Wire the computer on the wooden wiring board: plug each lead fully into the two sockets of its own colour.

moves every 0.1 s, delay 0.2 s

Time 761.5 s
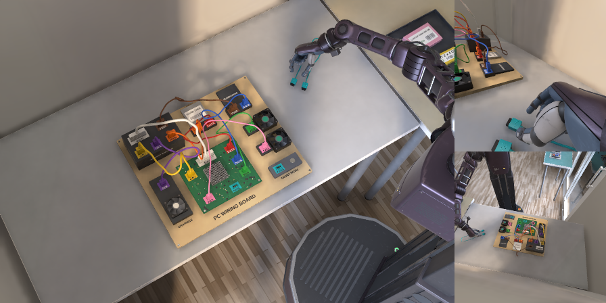C567 R574890486478584451408499540015t512520605i513559605m505536562r491534555l482533550e648829456

R500508498
R500502499
hold
Rt499500500
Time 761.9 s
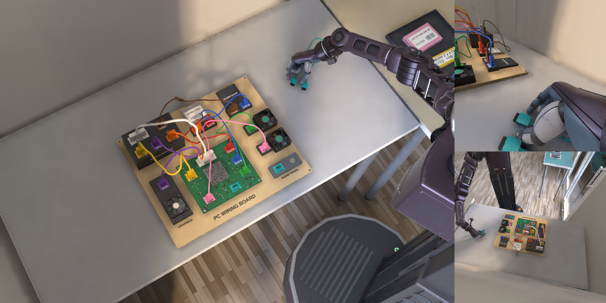C567 R573894484477584450408498539015t513520605i513559605m505536562r491534555l482533550e646831455

R500501499500500499500
R499501499499500496500
R499501499498500494500
R499501499498500495500
hold
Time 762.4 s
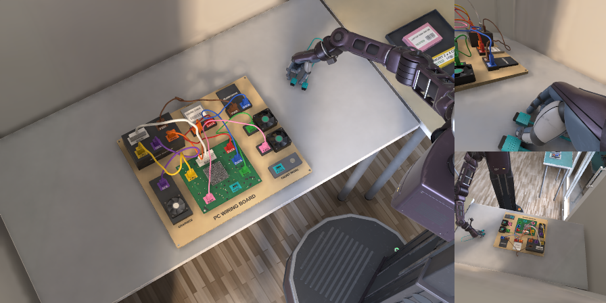C567 R573894484479584450408501539015t513520605i513559605m505536562r491534555l482533550e645830455

hold
Rt500505500i499496500
Ri500496500
Rt500505500
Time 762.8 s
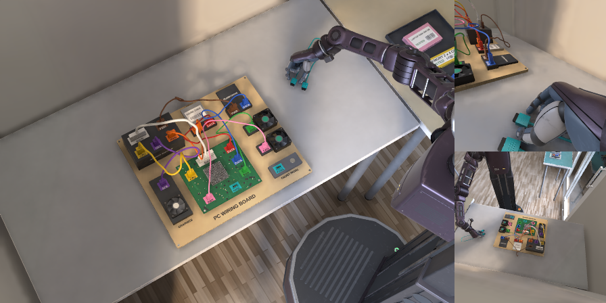C567 R572894484482584448408505539014t512520605i513558605m505536562r491534555l482533550e643829455

R501502498t500505500i500495500
Rt500505500i500495500
Rt500505500i500495500
Rt500503499i500496499
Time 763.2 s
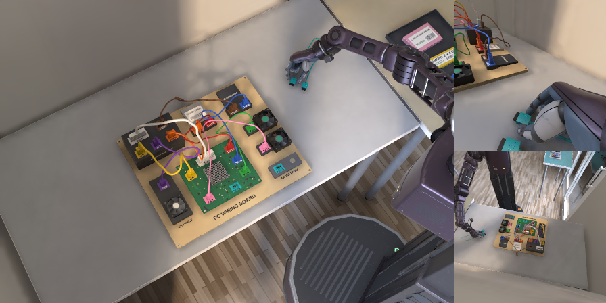C567 R572894484482584448408505539008t513525605i513556605m505536562r491534555l482533550e643829455

Rt501511496i502488496m500500499r500500499l500500498
Rt502518493i503481493m500500497r500500498l501500498
Rt502520492i503479492
Rt502520492i503479492m500500497r500500498l501501498
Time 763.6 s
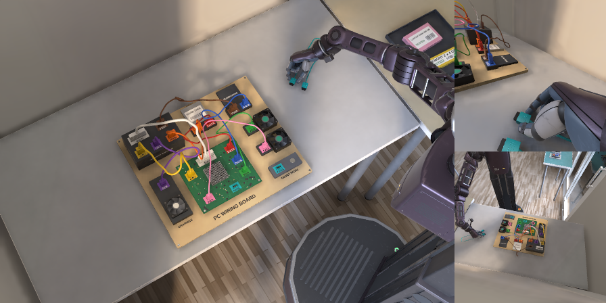C567 R572894484482584448408505539005t513527605i513554606m505536562r491534555l482533550e643829455

R501499498m500500497r500500498l501500498
R501495498r500500498
R501489499t502516494i502482493m500500497r500500498l500500498
R501486499t502510497i499489496r500500498l500500498
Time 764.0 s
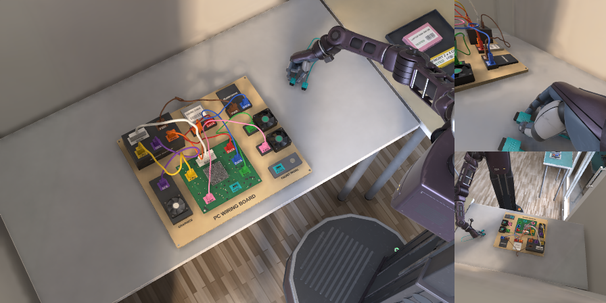C567 R572894484482584448408505539003t513529604i514553605m505536558r492534552l483533547e643829455

R500489498t503508498i498491497m500500497r500500498
Rt504509497i499491497r500500498l500500498
R500498499m500501498r500501498
Rt502510497l500501499
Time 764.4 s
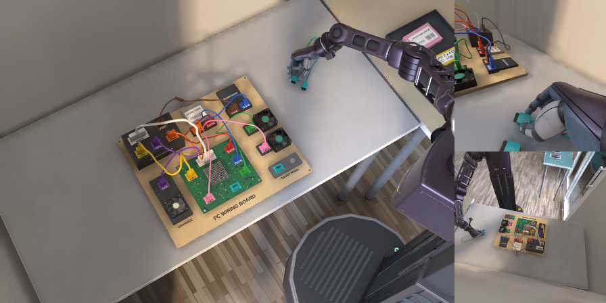C567 R572890484483584448408505539005t512527605i513553605m506536554r492534550l482533545e647828457

hold
hold
R500505499r500501499l500501499
R500510499
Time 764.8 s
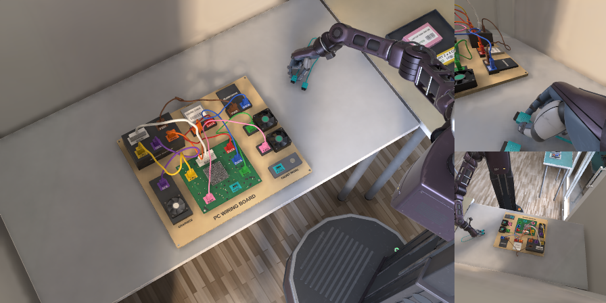C567 R573890484483584448408505539005t514527604i513553605m506537553r492535548l482534544e647828457

R500511498
R500508498
hold
hold
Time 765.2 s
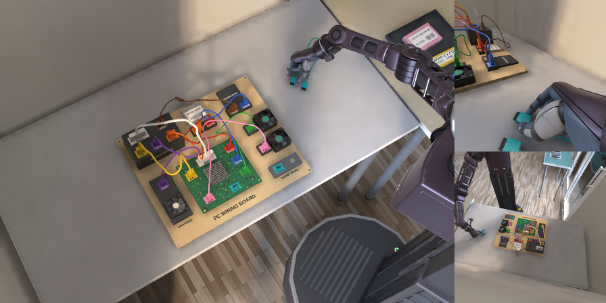C567 R573894484483584448408505539005t514527604i513553605m506537553r492536547l482535543e644829456

hold
R501500499501500502500t500505499i501496499
R501500499502500504500t499500500i500499500
R501500499t500498500i500502500
R501501499t500497500i500503500
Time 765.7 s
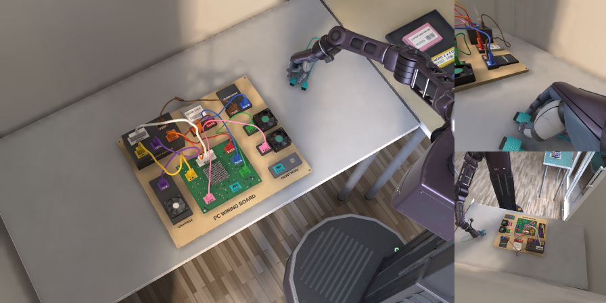C567 R573894484482584448408504539006t514527605i513553605m506537553r492536547l482535543e644830455

R500501499
hold
Rt500498500i500503500
Ri499503500
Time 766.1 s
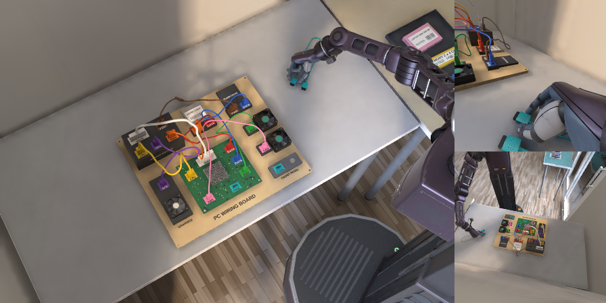C567 R573895484480584450408501539009t514525605i513555605m506537553r492536547l482535543e645830455

R500501498501500501500
R500501499501500503500t499498500
R500501499502500504500i499503501
hold
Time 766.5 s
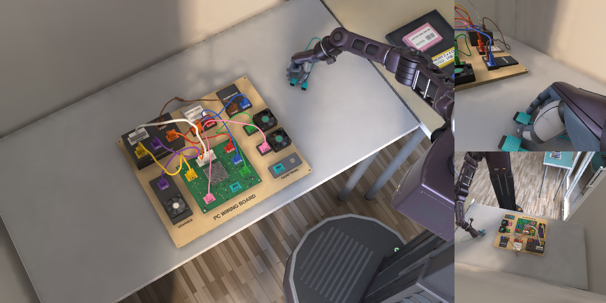C567 R573895484478584450408499539011t514524604i513557605m506537553r492536547l482535543e645831455

Ri500501500
hold
Rt498499500i501500500
Rt497503500i500496500m500499509r500498508l500498507
Rt498504500
Ri500495500
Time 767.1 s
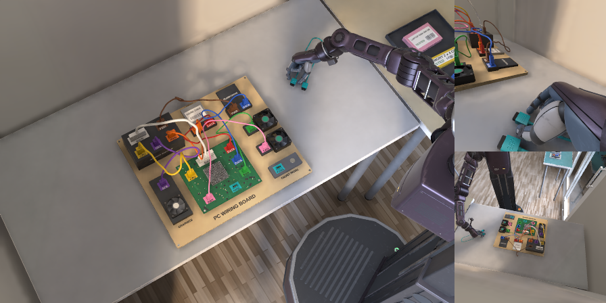C567 R573895484476584451408497539012t515523604i513558605m506537553r492536547l482534543e646831454

Rt498504500i500495500
Rt498505500i501495500
Ri500498500
Rt498508498i501493498
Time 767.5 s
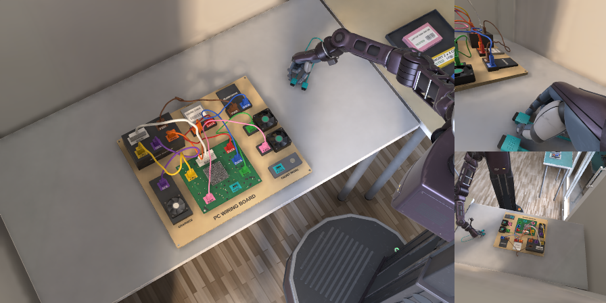C567 R573894484476584451408497539007t515525605i513553606m506536562r492534555l482533550e646831455

Rt499515494i502485494m500500498r500500498l501501498
Rt500522491i504479491m500500497
R499499498i504481492r500500497
R500495498i504481492m500500497l500500498
R500489499t500518494i502483494m500500497r500500498
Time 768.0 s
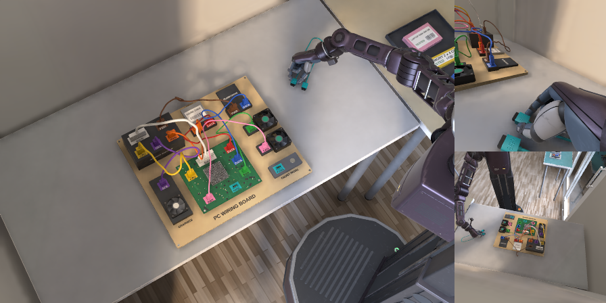C567 R573895484476584451408497539005t515526604i513551605m506536560r492534554l482533548e646831454

R500486499t503511497i493489496r500500498l500500498
R500489499t509507499i490492497m500500497r500500498l501501498
Rr500500498
Rt507510497i500491497m500500498r500500498l500501498
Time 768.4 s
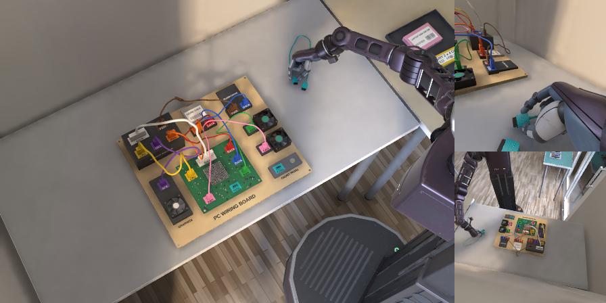C567 R573891484476584451408497539004t509527604i516551606m506536557r492534551l482533546e649830456

Ri501492497m500501498r500500498
hold
hold
R501486494t498509497i501490497m500501499r500501499l500501499
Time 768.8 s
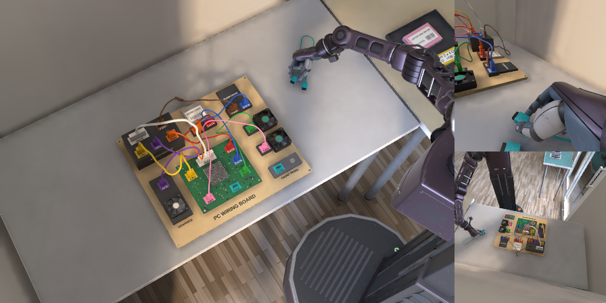C567 R573890484476584451408497539005t518527604i513552605m506537554r492534549l482535544e650830456

R502473488501500500500
R504465476506497500500i501489496e536477513
R505463465512493500500t499512497i502487496r499501499
R504469459517490500500t500514496i502485495
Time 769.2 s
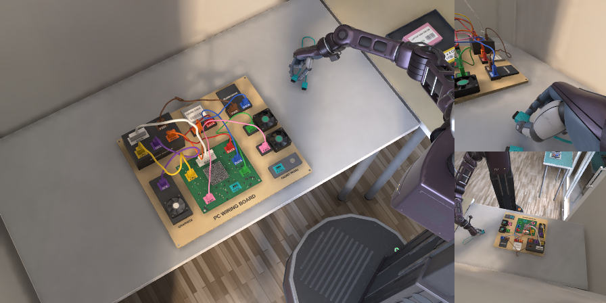C567 R573883481476585453408496539006t517527604i513552605m506538553r492535548l482535543e659825459

R503478458520488501500t500516494i503483494
R501484458522486501500t500518493i503481493r500501500
R501488460522486500500t501520492i504480491
R500491462522487500500t500519493
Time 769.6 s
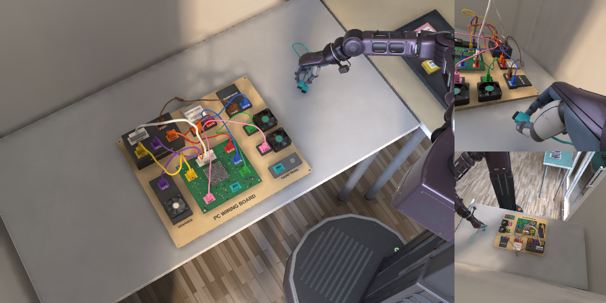C567 R575872466481594473404488523005t516527604i513552605m506538553r491535547l482536543e669815463

R499493463522487500500
R498494464522487500500i504480492
R497496465522487500500
R496496466523486500500
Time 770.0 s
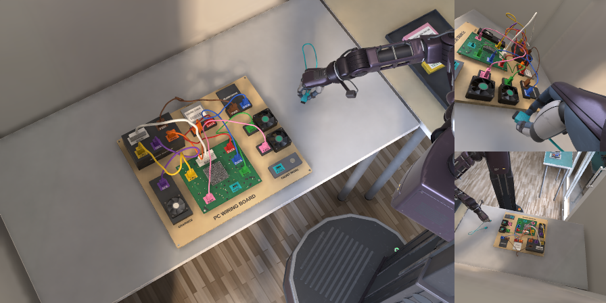C567 R575869453484599498401484503005t517527604i513551605m506538553r492536547l482536543e670816462

R496498466523487500500t499517494i503483493
R495499466522487500500t498510497i502488497
R493500466522487500500t498508497i502490497
R492501467522487500500
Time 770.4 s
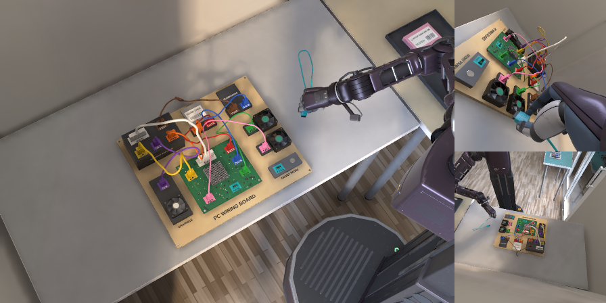C567 R574868440482595526403487479005t517527604i513552605m506538553r492536547l482536543e666822460

R491502466523487500500t499509498
R489503465523487500500i501490497
R487504463522487500500
R483506460522488500500e464522477
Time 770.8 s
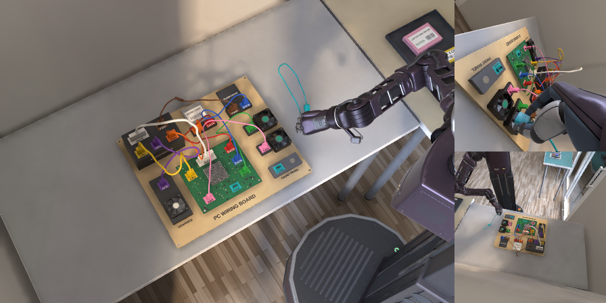C567 R571868427474582551409497458006t515526604i514552605m506538553r492536547l482536543e657832455

R479510459521488500500e461521474
R476517463516491500500e466519472
R478524469509495500500e475517473
R485526481t501511496i502489496
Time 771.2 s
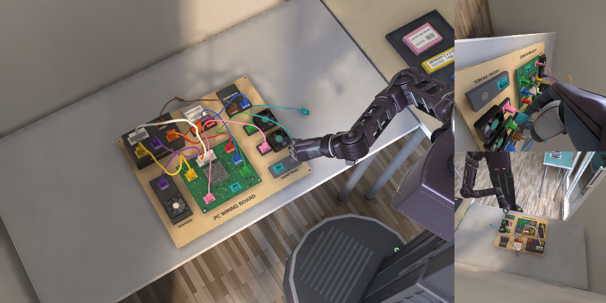C567 R564870412463563568418512444006t515526605i513552605m506538553r492536547l482536543e642841445

R492524491t501513496i502487496
R497514498t501515495i503485495
R499506499t500509497i502490497
hold
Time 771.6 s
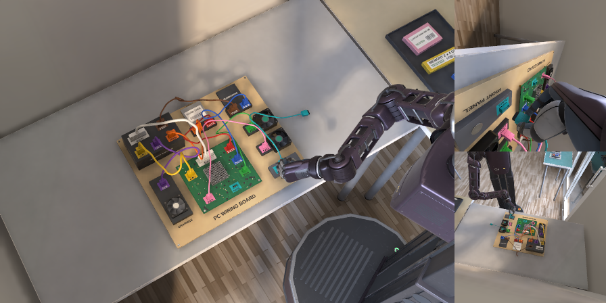C567 R557879403460557572420517442006t515526605i513552605m506538553r492536547l482536543e635847436

R500500499
R500500499500500501500t500510497
R500502499500501504500
R500504499500503508500
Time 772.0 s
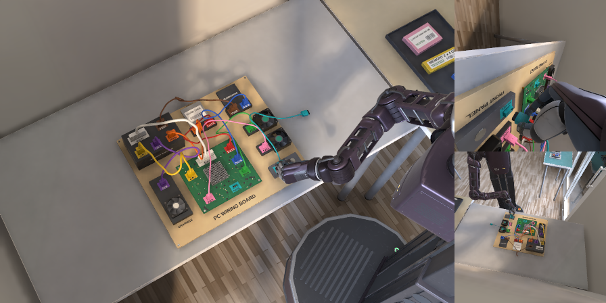C567 R556881403459557571421517442006t515526604i514552606m506538553r492536547l482536543e636847436

R500505499499504510500
R500505499499503510500
R500504499499502507500
R500504499500501503500
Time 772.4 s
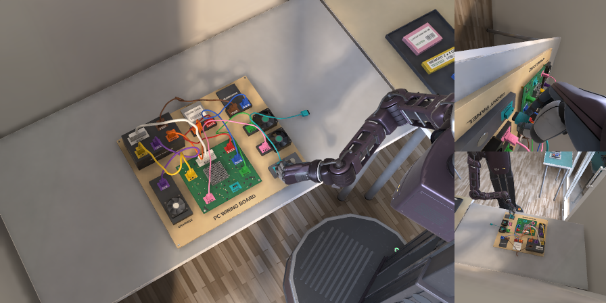C567 R556882403457554572417509444006t515526604i514552606m506538553r492536547l482536543e639849434

R499505499
R499506499
R500504499
hold
